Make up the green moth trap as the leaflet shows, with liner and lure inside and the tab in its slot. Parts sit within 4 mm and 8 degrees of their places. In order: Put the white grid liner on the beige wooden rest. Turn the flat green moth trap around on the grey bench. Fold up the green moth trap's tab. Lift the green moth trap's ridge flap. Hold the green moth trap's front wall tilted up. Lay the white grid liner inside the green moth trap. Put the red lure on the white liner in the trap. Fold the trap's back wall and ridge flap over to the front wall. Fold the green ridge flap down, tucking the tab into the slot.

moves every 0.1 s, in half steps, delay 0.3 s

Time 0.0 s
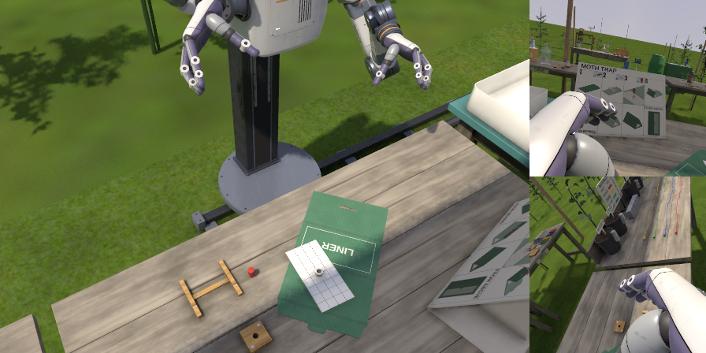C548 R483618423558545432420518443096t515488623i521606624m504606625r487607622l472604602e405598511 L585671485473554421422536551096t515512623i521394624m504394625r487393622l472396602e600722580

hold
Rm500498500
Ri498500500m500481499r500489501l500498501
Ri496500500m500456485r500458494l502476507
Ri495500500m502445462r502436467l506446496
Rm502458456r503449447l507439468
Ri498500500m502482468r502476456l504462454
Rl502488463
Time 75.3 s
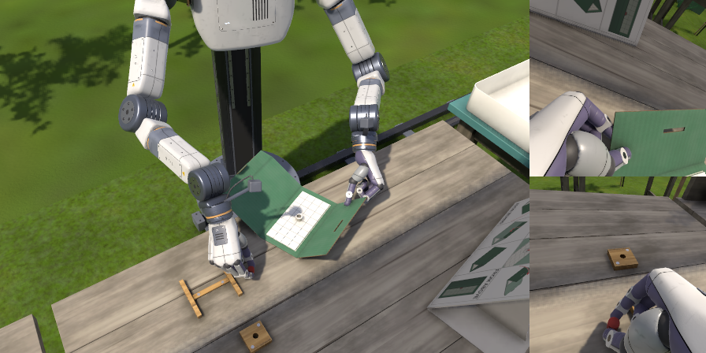C548 R491724384542591496490500401002t515535624i516560625m507544566r491541558l479540553e421689476 L553721428438555443423472557000t516459624i517448625m506455563r490457556l478458551e583707548

R555494569502478499500r500501499l500501499
R560498578503474501500
R560498580504474501500
R562496577504474499500
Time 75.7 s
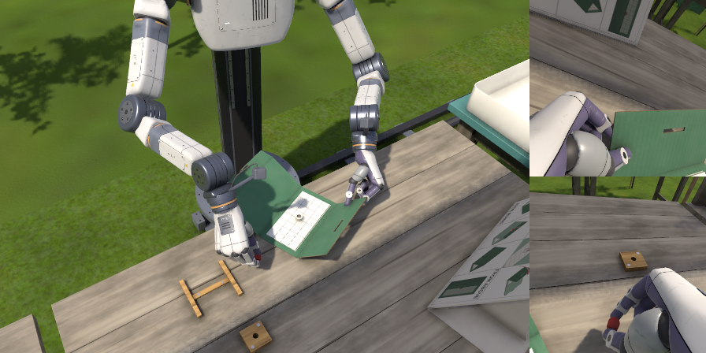C548 R498720392542591500499501400002t515535624i516560625m507544563r490541557l478541551e421691477 L553721428438555443423472557000t516459624i517448625m506455563r490457556l478458551e583707548

R562498577504474499500 Lt497476489
R559498574502476499500
R555498569502478499500e509506503
R542498554502482499500
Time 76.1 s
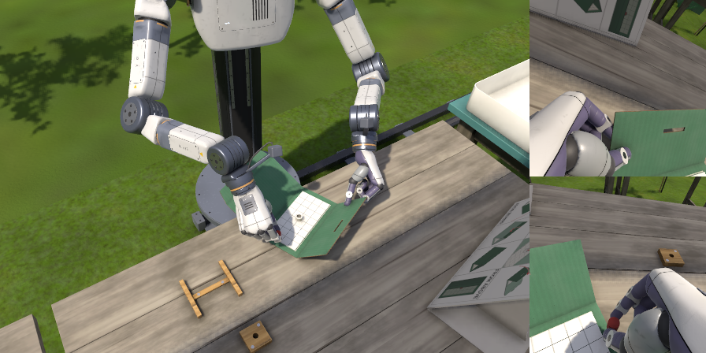C548 R510720409542590510517503402002t515535624i516560625m507544563r490542556l478542551e422694480 L553721428438555443423472557000t516459624i517448625m506455563r490457556l478458551e583707548

R528498535502488499500
R514498517
hold
hold
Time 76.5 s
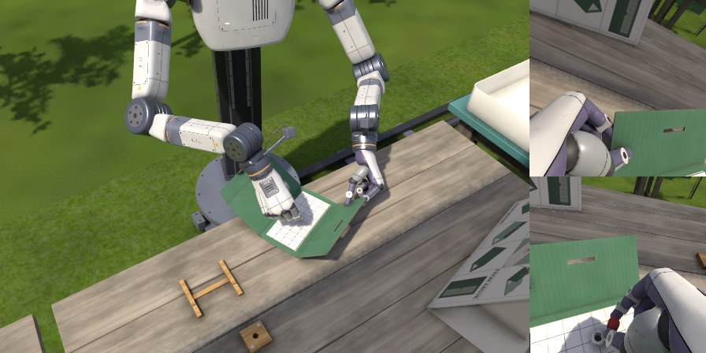C548 R520719422540590516531503405002t515535624i516560625m507544563r490542556l478542551e424695480 L553721428438555443423472557000t516459624i517448625m506455563r490457556l478458551e583707548

hold
R500502500499498498500
R500502500501498497500t502510497m500501500r500501500
R498504501503500495500
R497506499502502493500
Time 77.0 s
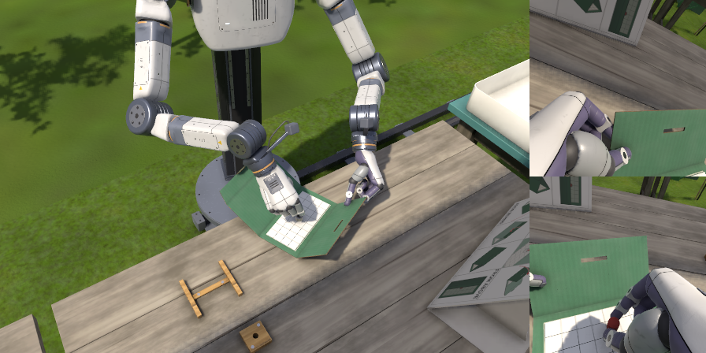C548 R521719423540590517532504405002t515535624i516560625m507544563r490542556l478542551e424696481 L553721428438555443423472557000t516460624i517448625m506455563r490457556l478458551e583707548

R498510501502500493500
R500512500503500495500
R500512500501500497500
R500514500
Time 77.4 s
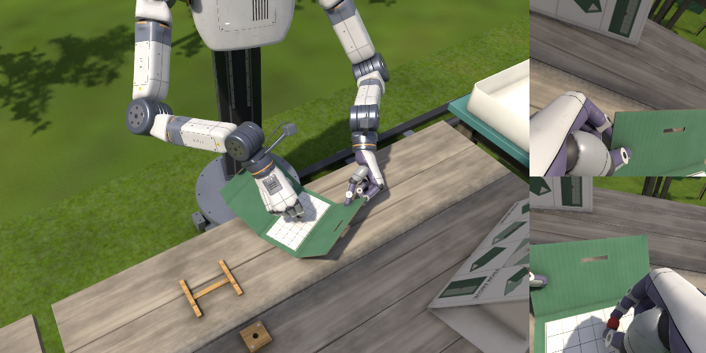C548 R521720423542589518532504405003t516535624i516560625m507545563r490543556l478542551e424696481 L553721428438555443423472557000t516460624i517448625m506455563r490457556l478458551e583707548

R500514500
R500514500
R500516500
R500516500
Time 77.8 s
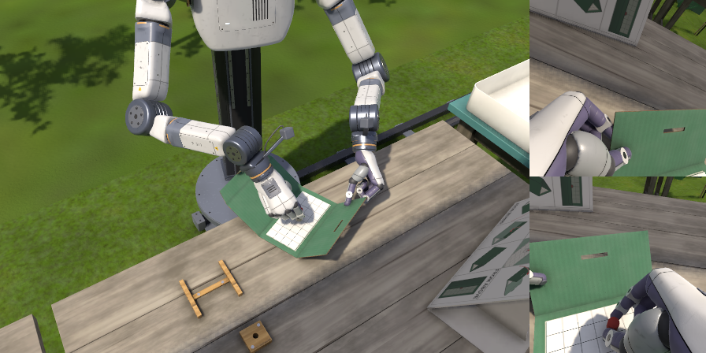C548 R521722423545587519533504406003t516535624i516560625m507545563r490543556l478542551e423697483 L553721428438555444423472557000t516459624i517448625m506455563r490457556l478458551e583707548

hold
Rt500506498i501494498
Rt499503499i500497499m500499501r500500501l500500501
Rm500499502r500499502l501499502
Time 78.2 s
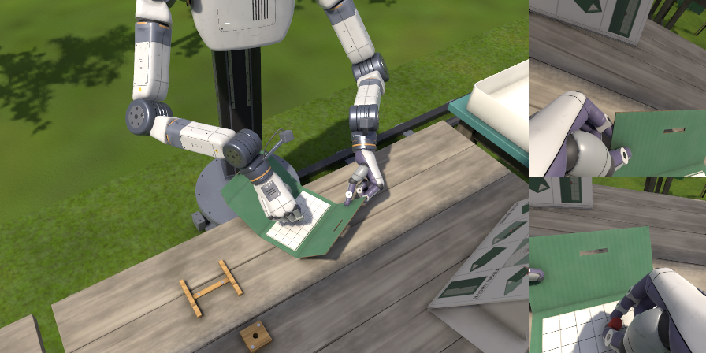C548 R521724423545588519533504406002t517535624i516559625m507545563r490543556l478542551e423698483 L553721428439555443423472557000t516460624i517448625m506455563r490457556l478458551e583707548

Rm500499503
Rt500502500i500498500m500500501
Rt501500500i501500500m500501499r500501499l500501499
Rt500498500i500502500m500500498l500500499
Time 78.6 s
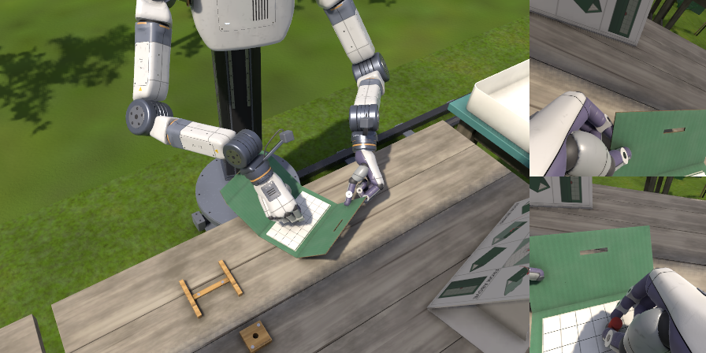C548 R521725423544588519533504406003t516534624i516560625m507544564r490542557l478541552e423698483 L553721428438555443423472557000t516460624i517448625m506455563r490457556l478458551e583707548

Rt500496500i500504500m500501498l500500499
Rt499488500i499511500m500500502r500499501l500499501
Rt499487500i499512500l500499504
Rm499498507r500497504l500499503
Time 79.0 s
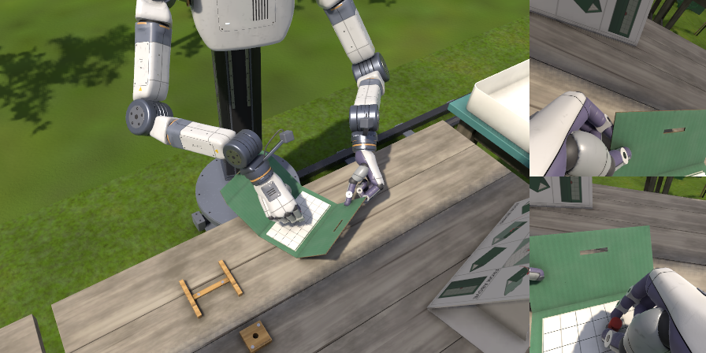C548 R521725423544588519533504406005t517533624i516561625m507545564r490543557l478542552e423698483 L553721428439555443423472557000t516460624i517448625m506455563r490457556l478458551e583707548

Rm499498508r500498507l501499506
Rm499499507
hold
Rr500500502l500500502
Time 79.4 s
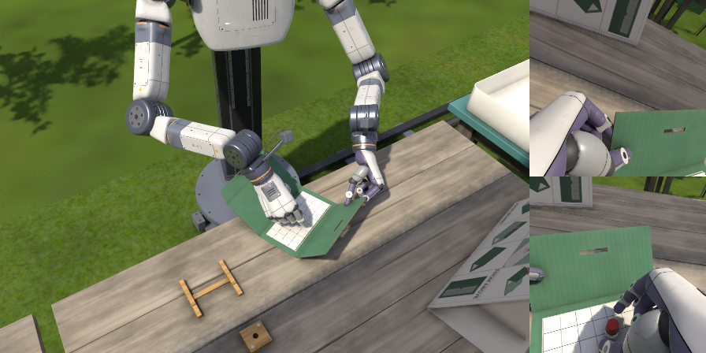C548 R521725423544588519533504406023t516521624i515573625m507544567r490541559l478540554e423698483 L553721428438555443423472557000t516460624i517448625m506455563r490457556l478458551e583707548

Rm500501501
R500492500 L498500501497500497500
R500478500 L499498503496500495500
R497464505497498499500 L495496504493500490500
R491456511493496498500 L494496506490500487500
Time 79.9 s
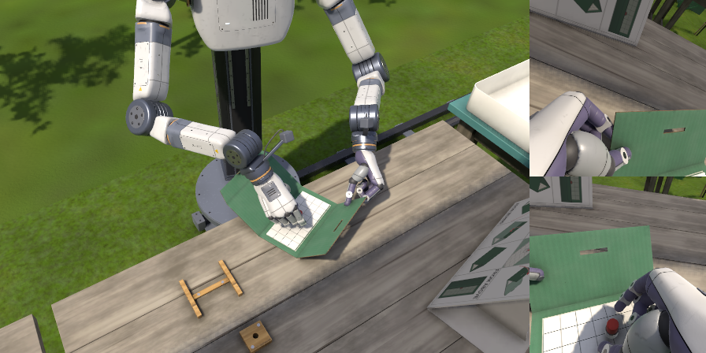C548 R521725423544588519533504406025t515519624i515575625m506543573r490540566l479539559e423698483 L554721428439555443423472557000t516460624i517448625m506455563r490457556l478458551e583707548

R482456522486492494500 L488494508485500479500
R471462534478488490500 L485492511482500474500
R464470545473484487500 L483490512478498471500
R459474549469482487500 L481490512476498470500
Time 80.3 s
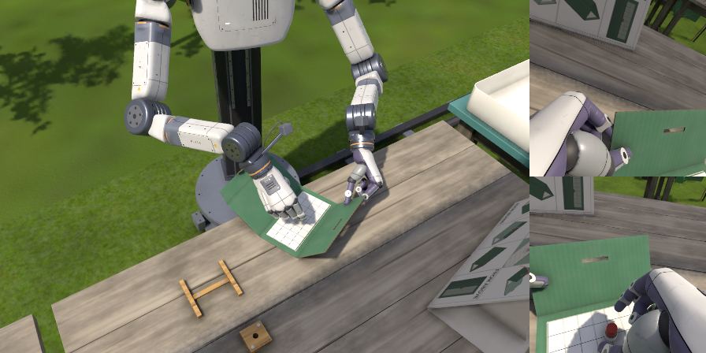C548 R520718424545588518534502406025t515519624i515575625m506544574r490540566l479539560e422697482 L553720428442556441421479558000t516460624i517448625m506455563r490457556l478458551e582708549

R459476550469480487500 L481492512475500468500
R459478550469480487500 L481494514477500467500
R459478550469480487500 L479496515478498469500e465518528
R457478551467480487500 L479496513479498473500t498476488i505528484e461518529
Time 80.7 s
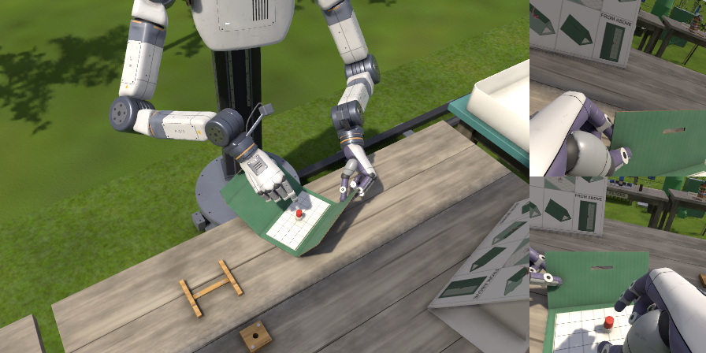C548 R512711433551586505543479412025t515519624i515575625m506544574r490540566l479539560e405700491 L550718430455557432419506558000t516459624i517448625m506455563r490457556l478458551e576713556

R457476551466480485500 L479498513482498474500e458518528
R457478551466480485500 L481502514482496474500e454518527
R459478550468480485500 L481504514484496476500e454516527
R459478549469480487500 L481506512486496481500e453514523
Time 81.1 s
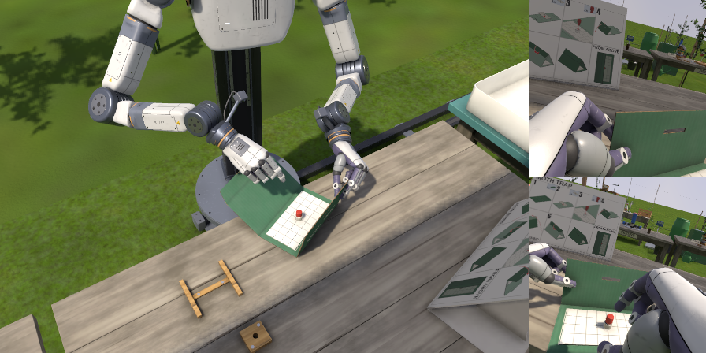C548 R504706443559581493552456427025t515519624i515575625m506544574r490540566l479539560e389698500 L546717433467555423422530555000t516459624i517448625m506455563r490457556l478458551e568716561

R458482547469482487500 L482506510489496485500e460510519
R460490546468482485500 L485508511490494487500e467508516
R464508540471486482500 L485508511491494486500e478504511
R468526531474490477500 L486510509492494488500e488502508
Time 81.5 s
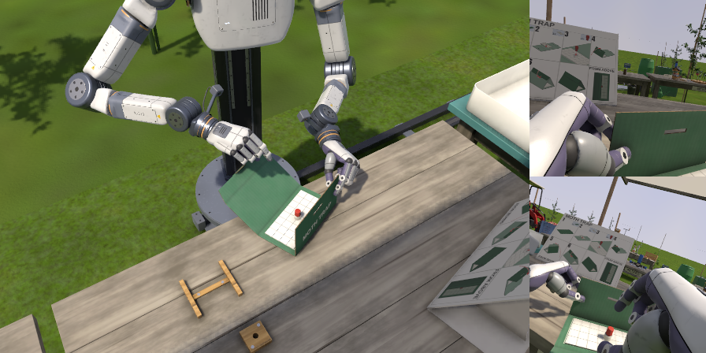C548 R496701452568572484555436447025t515519624i515575625m506544574r490540566l479539560e373689507 L543717435477551417427547549000t516459623i517448625m506455563r490457556l478458551e560719566

R474536523480496477500 L490510507493496490500e491502505
R481536514486498483500 L493510504496496493500e493502504
R492524507493500490500 L496508501499498496500
hold
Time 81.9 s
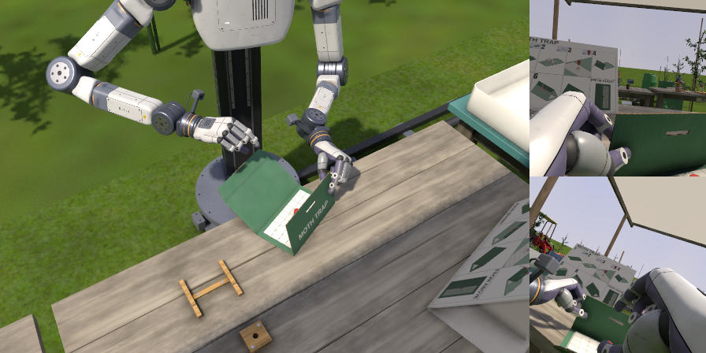C548 R489703460578558477549420466025t515519624i515575625m506544574r490540566l479539560e366684513 L540718437485547413430557543000t516459623i517448625m506455563r490457556l478458551e556720568

hold
hold
R499500498
hold
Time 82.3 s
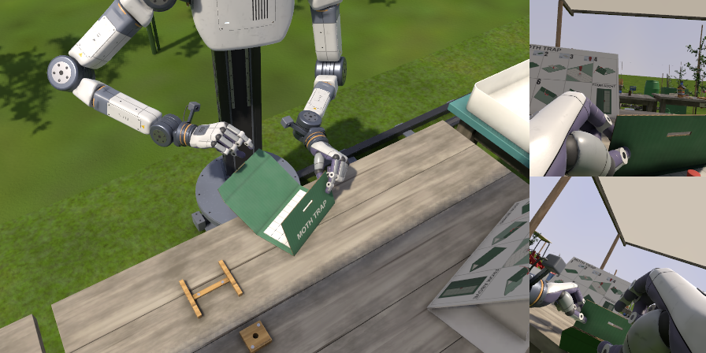C548 R487706461582551474544415470025t515519624i515575625m506544574r490540566l479539560e366685515 L539719438487546412431559541000t516459623i517448625m506455563r490457556l478458551e556720568

hold
R503502497 L500506500
R509506495 L500508500t499477490
R517510493 L498508501
R522512491 L498510501
R527506485 L496510501e504500501
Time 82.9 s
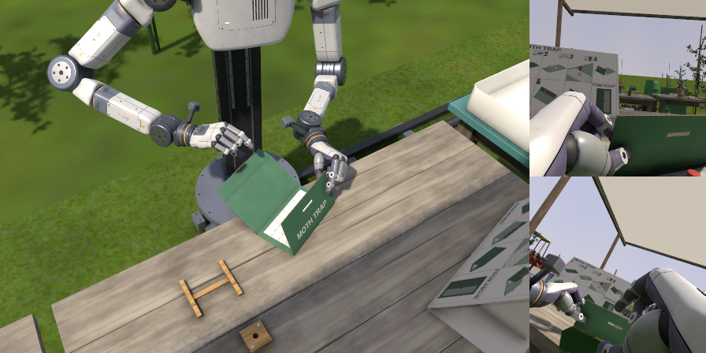C548 R487707461582551474544415470025t515519624i515575625m506544574r490540566l479539560e367686515 L539719438487546412431559541000t515459623i517448625m506455563r490457556l478458551e555720568

R528494481500502500500 L498510501e512498498
R533478477 L500508500e511498496
R538466474 Lt500476489i505527485
R542460468
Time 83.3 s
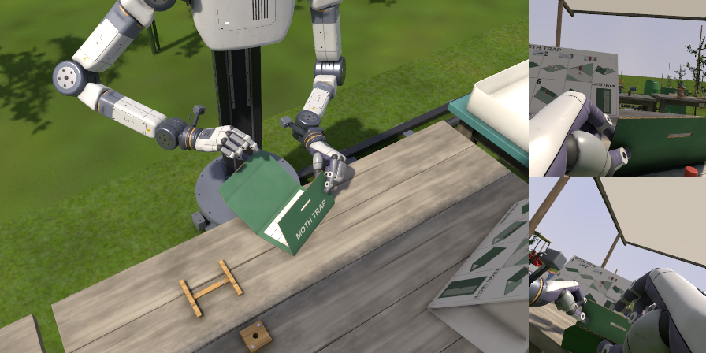C548 R491708459582551474544415470025t515519624i515575625m506544574r490540566l479539560e370688513 L538719438487546412431559541000t515459624i517449625m506455563r490457556l478458551e555720568

R546462467
R548470464499500498500t499500500
R551476463
R553482462497500497500
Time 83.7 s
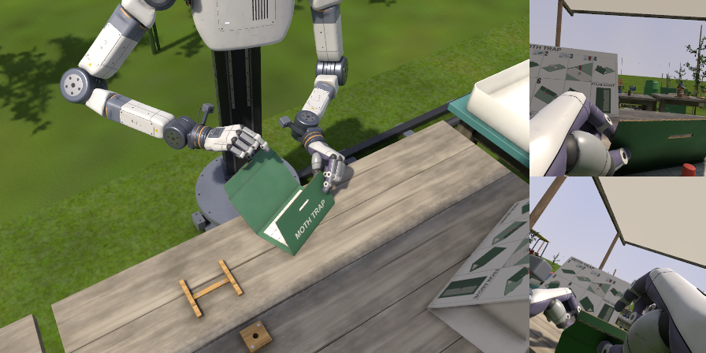C548 R500701453582551474543415470025t516519624i515575625m506544574r490540566l479539560e377693506 L538720439487546412431559541000t515459624i517449625m506455563r490457556l478458551e557720568

R553486462496500493500
R553496461493500492500
R553504461493500492500 L501504497500500500500t502475489
R551510463493500490500
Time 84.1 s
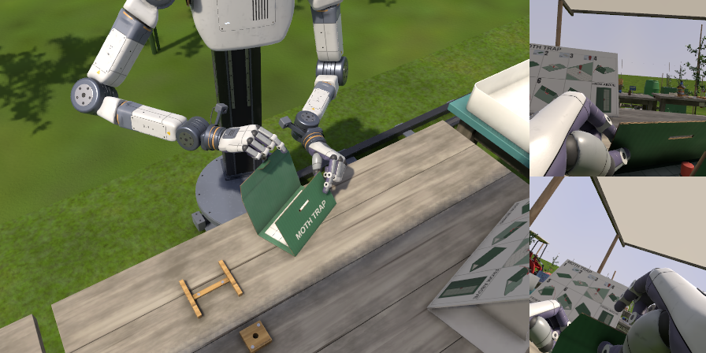C548 R509697447582550474542414470025t515519624i515575625m506544574r490540566l479539560e384695500 L538720439487546412431559541000t515459624i517449625m506455563r490457556l478458551e557720568

R548516466495500491500
R536516474496502493500 L500502500
R524512482496502495500
hold
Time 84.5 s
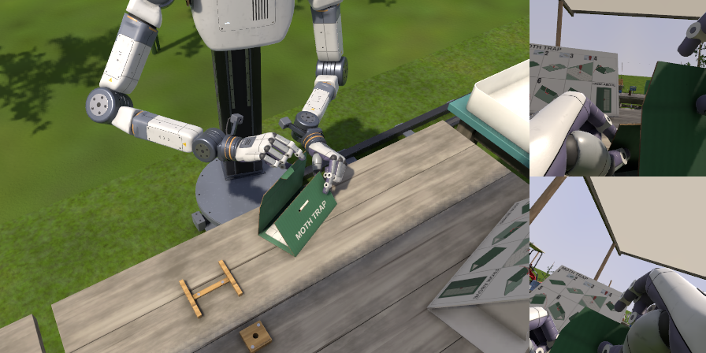C548 R521697439586542472536410475025t515519624i515575625m506544574r490540566l479539560e399698492 L538720439487546412431559541000t515459624i517449625m506455563r490457556l478458551e556720568

R505502496
hold
Rt500501500
hold
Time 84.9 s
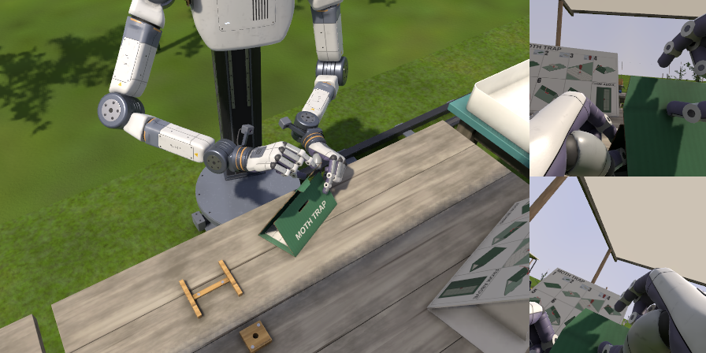C548 R525699436587539470533409476025t515519624i515575625m506544574r490540566l479539560e403699491 L538720439487546412431559541000t515459624i517449625m506455563r490457556l478458551e556720568

R500502500t500505500i500495500
R500506500 L501500497
R500510500499500498500 L503500497t503475488i505526486
R500516500t500504499i500497499 L503498497
R500518500t501507499i501492499m500500498r500501498l500500498 L503498497
R502518499501502502500t501510498i501489498m500500497r500500497l501500497 L503498497
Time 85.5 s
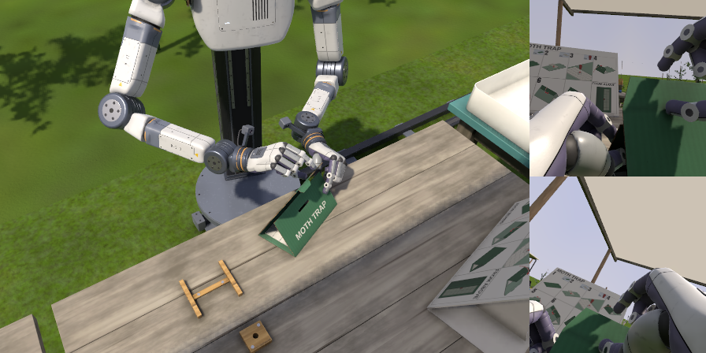C548 R525700436587539470533409476018t515524624i515571625m506544574r490540566l479539560e403699492 L538720438487546412431559541000t515459624i517449625m506455563r490457556l478458551e557720568

R504514499504502507500m500500497
R505508496511502515500t499493501i499505501m500500502r500500502l500500502
R507500496518500524500t499489502m500500502r500500502l500500502
R508496493522500529500t499488503m500500502
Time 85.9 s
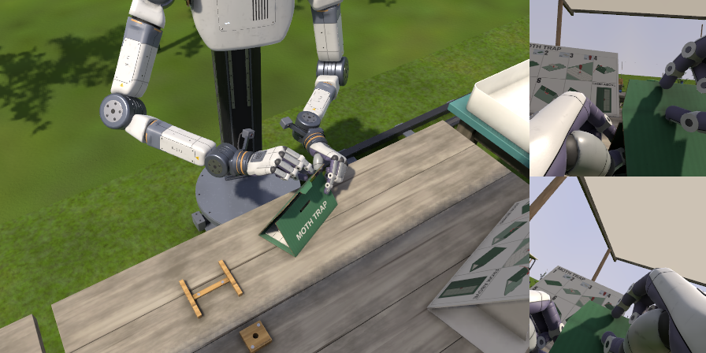C548 R525703436586541470534409475004t516533622i516561624m506544571r491540563l479539557e403700493 L539720438487546412431559541000t515459624i517449625m506455563r490457556l478458551e557720568

R510494493523500533500t500496501i499505501m500500501r499500501l500500501
R510496493523500533500t500501500m500500501
R510498493525500532500m500500501
R508502493525500534500i500502500 L500500500
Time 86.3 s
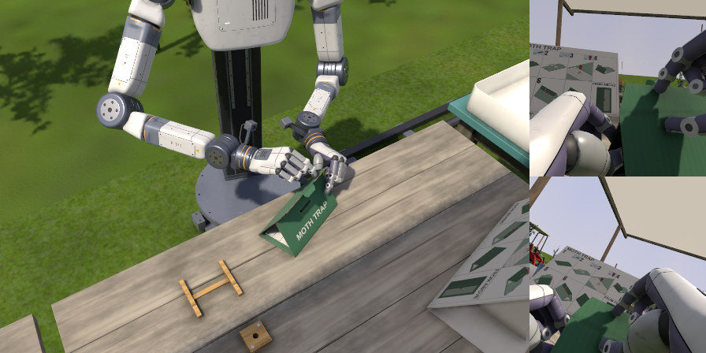C548 R526704435579557475547419465018t515522625i515568625m506544573r491540565l479539559e402697489 L539720438487546412431559541000t515459624i517449625m506455563r490457556l478458551e557720568

R510502493525500534500
R510506491523500535500
R510510491523500535500 Lt504476489
R510512493525500534500i499499500
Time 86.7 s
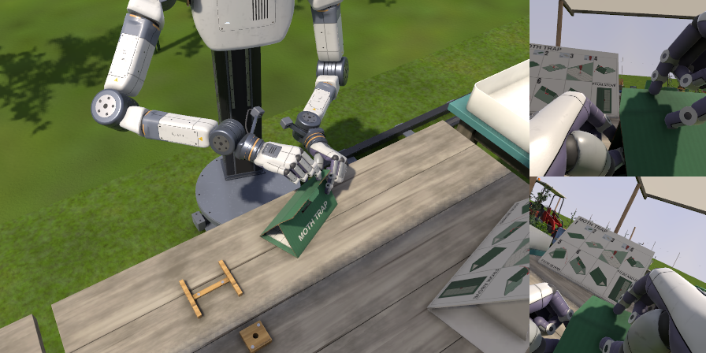C548 R528703434561578488566442452018t515524624i515571625m506544574r490540566l479539560e405686478 L539720438487546412431559541000t515459624i517448625m506455563r490457556l478458551e557720567

R510512493525500532500
R508514493521500527500e536458468
R505516494515500522500i500499500
R501520497511500515500i500499500
